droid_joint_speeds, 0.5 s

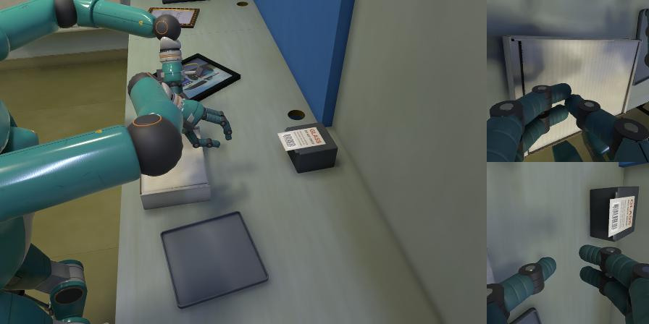R joints 108 22 -89 90 46 -85 106, 574 61 133, 68 -9 -73, 72 -10 69, 21, tips 0 -20 145, 12 19 146, -12 19 147. L joints 75 71 -57 94 -67 72 -68, 497 200 123, -10 -52 -85, -15 -83 53, 0, tips 0 6 146, 12 -5 147, -12 -7 147. Torso joints 433. Base. Camera 360 -697 787, 25 68 -69, 94 -35 -1

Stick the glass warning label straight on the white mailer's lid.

[-0.12, -0.21, -0.25, -0.72, -0.52, 0.44, -0.02, 0.83, 0.000, 0.000, 0.000, 0.000, 0.000, 0.000, 0.000, 0.000, 0.000, -0.01, 0.00, 0.00, 0.00, 0.00, 0.00, 0.00, 1.00, 0.000, -0.003, -0.001, 0.000, 0.003, 0.000, 0.000, 0.001, -0.001, 0.002, 0.000, 0.000, 0.000]
